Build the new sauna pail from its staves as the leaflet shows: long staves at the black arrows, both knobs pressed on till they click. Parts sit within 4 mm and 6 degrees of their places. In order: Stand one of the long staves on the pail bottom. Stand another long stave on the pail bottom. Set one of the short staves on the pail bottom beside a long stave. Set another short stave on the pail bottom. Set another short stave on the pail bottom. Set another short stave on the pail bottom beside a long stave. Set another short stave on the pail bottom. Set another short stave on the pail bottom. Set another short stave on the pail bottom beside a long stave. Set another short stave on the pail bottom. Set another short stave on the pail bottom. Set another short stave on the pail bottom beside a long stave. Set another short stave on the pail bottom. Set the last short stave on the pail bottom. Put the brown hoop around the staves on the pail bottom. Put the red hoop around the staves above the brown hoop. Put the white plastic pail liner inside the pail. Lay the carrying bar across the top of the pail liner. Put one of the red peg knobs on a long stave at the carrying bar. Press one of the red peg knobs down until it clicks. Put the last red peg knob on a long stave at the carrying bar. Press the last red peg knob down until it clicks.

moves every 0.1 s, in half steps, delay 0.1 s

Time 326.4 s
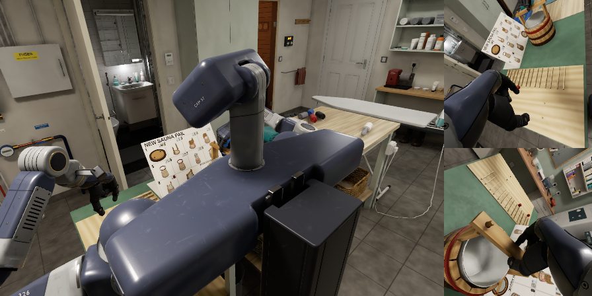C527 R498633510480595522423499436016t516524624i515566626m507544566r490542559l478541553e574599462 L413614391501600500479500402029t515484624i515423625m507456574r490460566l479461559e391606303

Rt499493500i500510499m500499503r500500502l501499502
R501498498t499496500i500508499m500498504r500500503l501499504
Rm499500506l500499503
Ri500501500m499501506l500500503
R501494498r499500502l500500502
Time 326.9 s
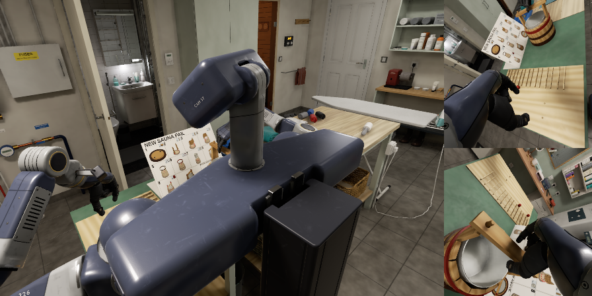C527 R498633510480595522423498436026t516518624i515576625m507542570r490542562l479540556e574599462 L413614391501600500479500402029t515484624i515423625m507456574r490460566l479461559e391606303

R501478498
R499460494t499505500i500496500r500498504l500499502e495474504
R488450478498510496500t499504500i500497500
R476450459493520493500t500508499i501493499m500500498r500499500l501500500
R464460444490528494500t500501500i500499500m500500501r500499500l501500501
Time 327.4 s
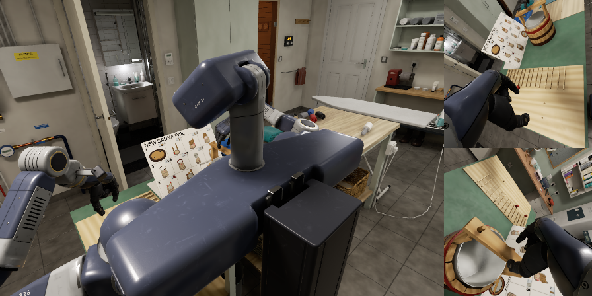C527 R497626509481596522421499438022t515521624i515573625m506543574r490541566l478539559e574594462 L413614391501600500479500402029t515484624i515423625m507456574r490460566l479461559e391606303

R458470436488532493500t500504499i500495499m501500500r500500499l501500500e508474495
R456474434488534493500t500499500i499500500m500500502r500500501l500500501e506466494
R456476434487534494500t500502500i500497500m500501500e500462496
R456478434484534495500t500498501i500502501m500500501e498466496
R459476434483534497500i500501501e493478500
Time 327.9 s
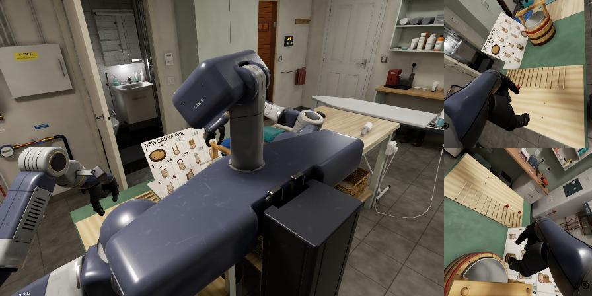C527 R486617492494599514407500464017t515524624i515570625m506543574r490540566l479539560e576586460 L413614391501600500479500402029t515484624i515423625m507456574r490460566l479461559e391606303

R460480437485534498500e483500508
R460484439487532499500e479506510
R469496452488526500500e483504508
R479508466491518499500e490502505
R491510480e496500502
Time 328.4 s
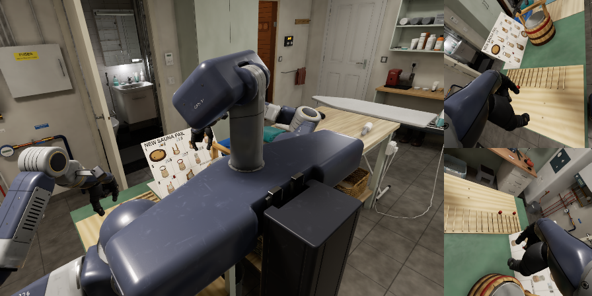C527 R475613476500600502400500494019t515523625i515571626m507543575r490540566l479539560e573583461 L413614391501600500479500402029t515484624i515423625m507456574r490460566l479461559e391606303

hold
hold
hold
hold
hold
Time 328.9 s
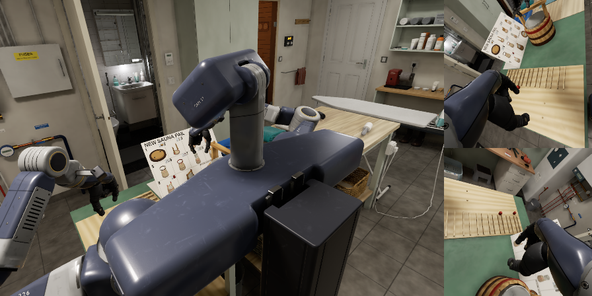C527 R473615473500600500400500497019t515523625i515571626m507543575r490540566l479539560e573583461 L413614391501600500479500402029t515484624i515423625m507456574r490460566l479461559e391606303

Re495512504
Re490530508
Re483548513
Re481548512
hold
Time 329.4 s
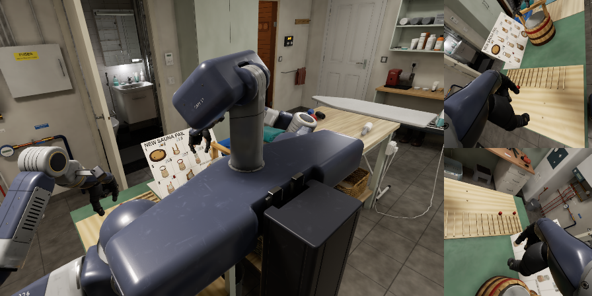C527 R473614473500600500400500497019t515523625i515571626m507543575r490540566l479539560e571589463 L413614391501600500479500402029t515484624i515423625m507456574r490460566l479461559e391606303

hold
hold
Re493504503
hold
hold
